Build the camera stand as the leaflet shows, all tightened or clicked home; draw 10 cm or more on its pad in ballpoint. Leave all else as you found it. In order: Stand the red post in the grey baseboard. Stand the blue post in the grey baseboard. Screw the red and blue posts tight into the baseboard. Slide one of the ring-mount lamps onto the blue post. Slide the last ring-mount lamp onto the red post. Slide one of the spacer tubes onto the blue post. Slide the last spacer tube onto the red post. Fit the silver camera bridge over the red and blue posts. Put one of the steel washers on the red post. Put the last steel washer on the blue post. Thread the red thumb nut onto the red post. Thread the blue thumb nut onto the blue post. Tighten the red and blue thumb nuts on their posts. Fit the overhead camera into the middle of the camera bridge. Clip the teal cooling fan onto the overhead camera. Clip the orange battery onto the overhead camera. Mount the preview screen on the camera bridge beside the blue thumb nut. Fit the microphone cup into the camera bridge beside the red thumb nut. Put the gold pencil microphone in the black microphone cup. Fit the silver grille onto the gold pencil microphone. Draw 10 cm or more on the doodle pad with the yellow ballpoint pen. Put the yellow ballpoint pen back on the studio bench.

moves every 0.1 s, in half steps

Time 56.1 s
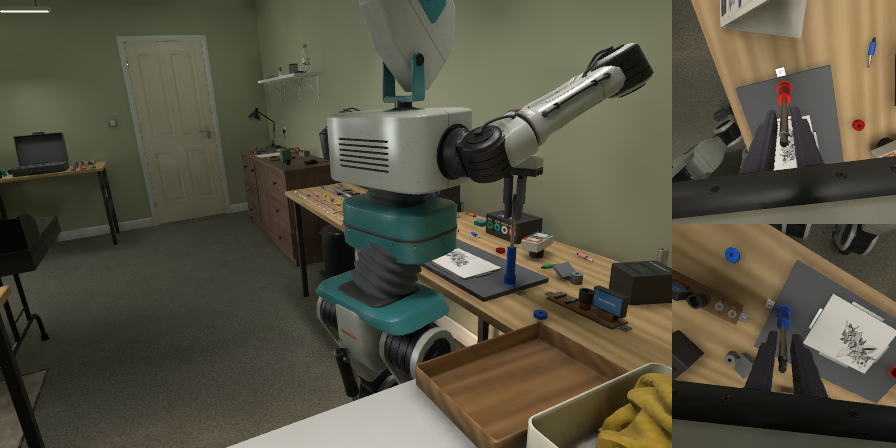C517 R618591541500600500425500567019e639497474 L580591628499600500592500540019e506525635

R500500500500396500500 L500500500501398498500
R500500500500396500500 L500500500498396499500
R500500500499396502500 L500500500498396499500
R500500500500396500500e507516498 L500500500500396500500
R500500500500398500500 L500500500500396500500
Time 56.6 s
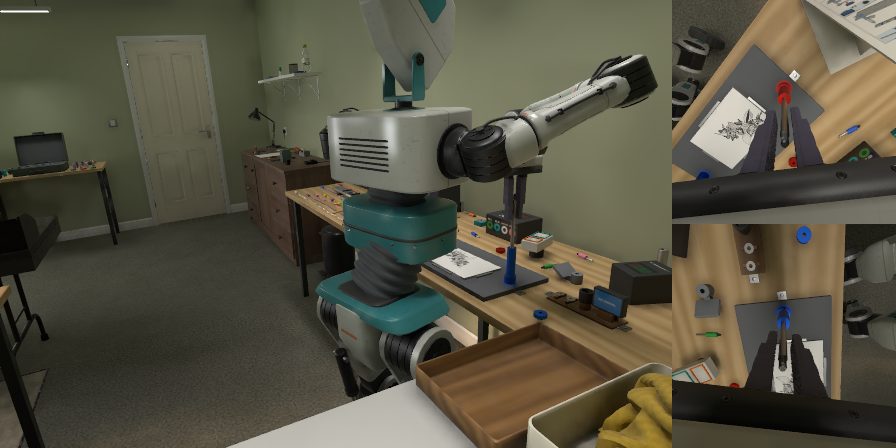C517 R618591541500600500403500475019e642502473 L580591628500600500518500598019e506524635

R500500500500396500500 L500500500500396500500e498488499
R500500500500396500500 L500500500500396500500
R500500500500396500500e505512496 L500498500500396500500
R500500500500396500500 L500500500500398500500
R500500500500396500500 L500500500500398500500
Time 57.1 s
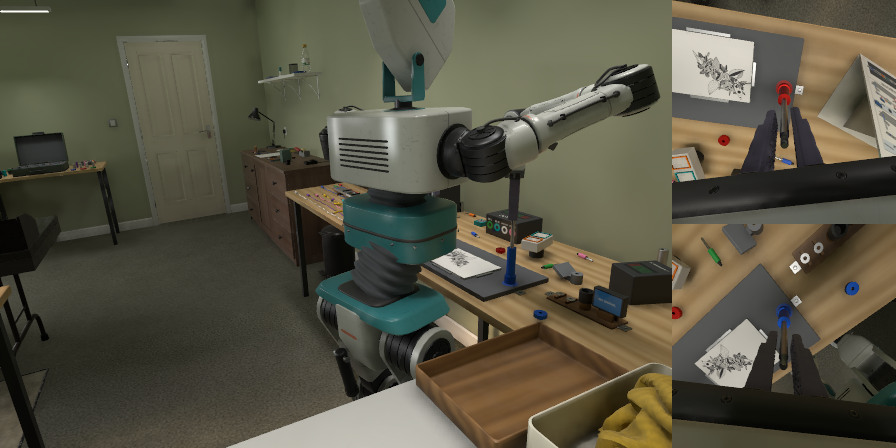C517 R618591541500600500468500405019e643506472 L580591628500600500428500570019e506523635

R500502500500396500500 L500500500500396500500
R500500500500396500500e503510500 L500500500500396500500
R500500500500396500500 L500500500500396500500
R500500500500398500500 L500500500500396500500
R500502500500398500500 L500500500500396500500e501490498
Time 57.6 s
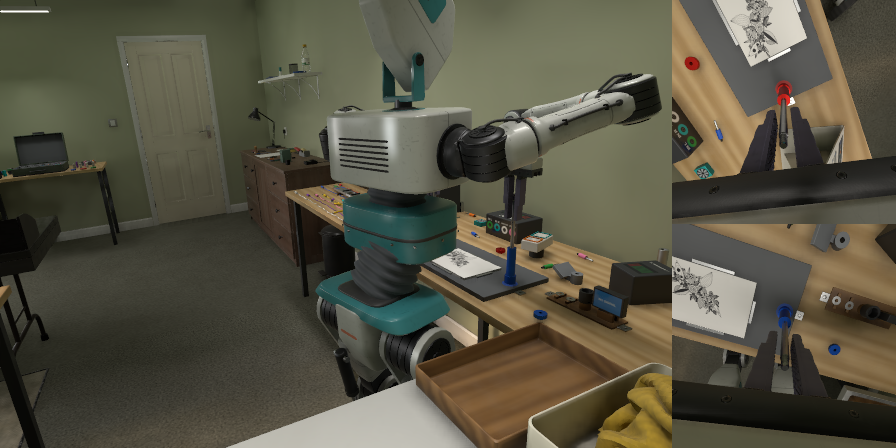C517 R618591541500600500560500420019e645511472 L580591628500600499402500479019e505523635

R500500500500396500500e502508501 L500500500502396501500
R500500500500396500500 L500500500500396500500
R500500500500398500500 L500500500500400500500
R500500500500432500500 L500500500500432500500
R500500500498474499500 L500500500500474500500
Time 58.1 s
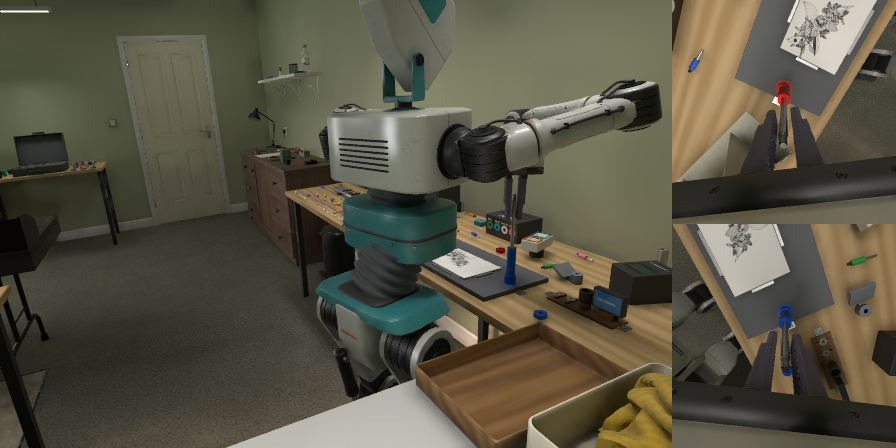C517 R618591541499600500599501487019e646514471 L580591628500600500447500415019e505521635

L500500500
L500500500500500500500
hold
R500500500500500500481 L500500500500500500481
hold
hold
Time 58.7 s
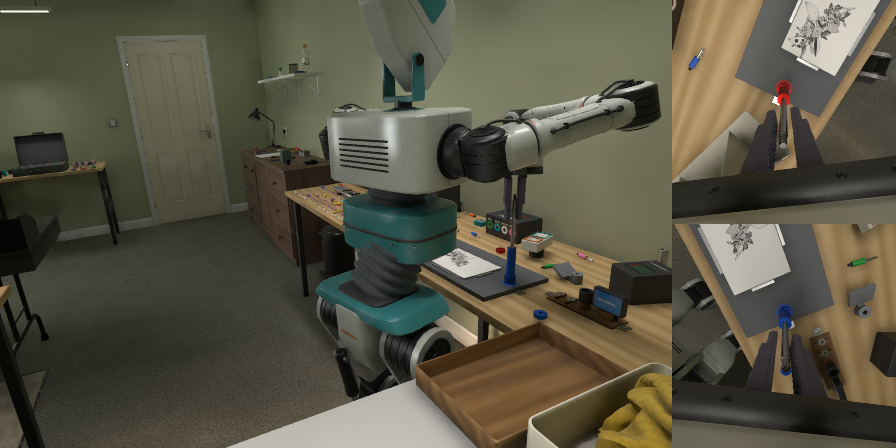C517 R618591541500600500599500488010e646514472 L580591628500600500447500415019e505521635

R497500500502500501500
hold
hold
R497500500502502501500 L498500499500504500500
R497500500502534501500 L500500500500536500500
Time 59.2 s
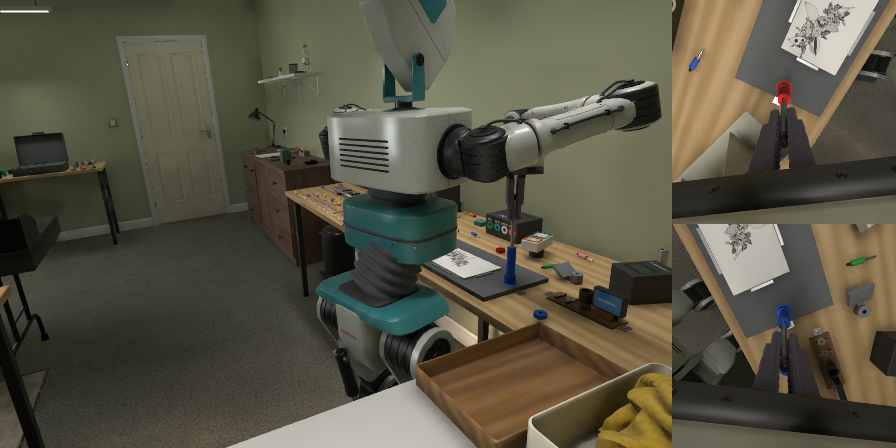C517 R618591541500600500599500487009e646514472 L580591628500600500446500416009e505521635

R497500500500576500500e498484496 L500500500500576500500
R500500500500598500500 L500500500500598500500
R500500500501604498500 L500500500500604500500
R500500500501606498500 L500500500500604500500
R500500500501604498500e496484499 L500500500500604500500
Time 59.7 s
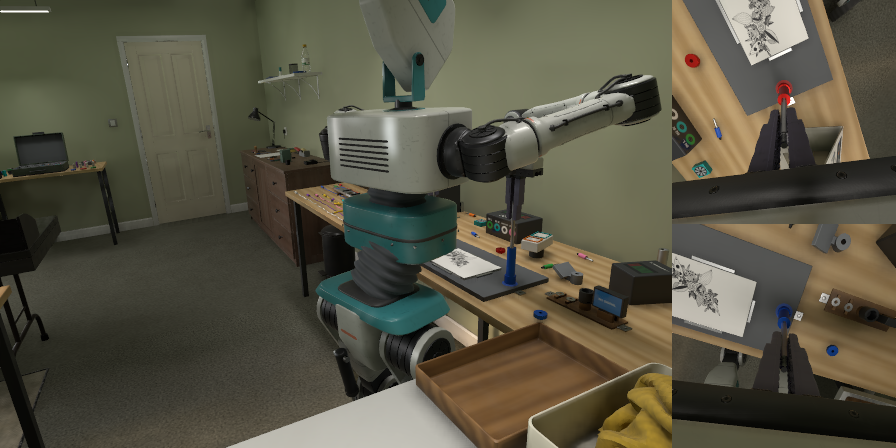C517 R618591541500600500555500416009e645511472 L580591628500600500401500486009e506523635

R500500500501604498500 L500500500500604500500e500500500
R500500500501604498500 L500500500500604500500
R500500500500604500500 L500500500500604500500
R501500498500604500500e493482502 L500500500500604500500
R500500497498604499500 L500500500500602500500
